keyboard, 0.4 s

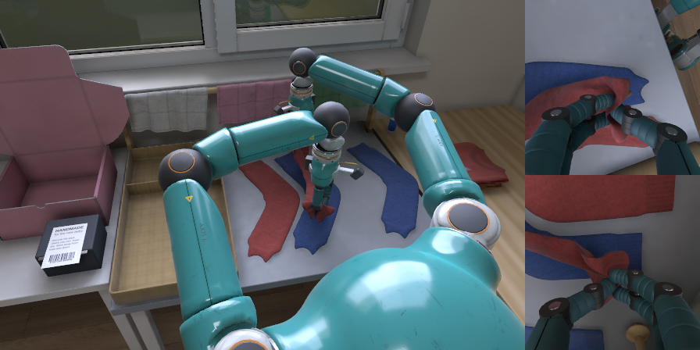R 105 620 880, 1 100 0, -55 1 83, 0, tips 0 -5 142, 12 4 143, -12 7 145. L 133 617 606, 0 100 0, -35 0 -94, 0, tips 0 6 142, 12 -6 144, -12 -7 144. Base. Camera 721, 0 65 76, 100 0 0

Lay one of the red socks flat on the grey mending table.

R> a44 s10 L> a45 s8
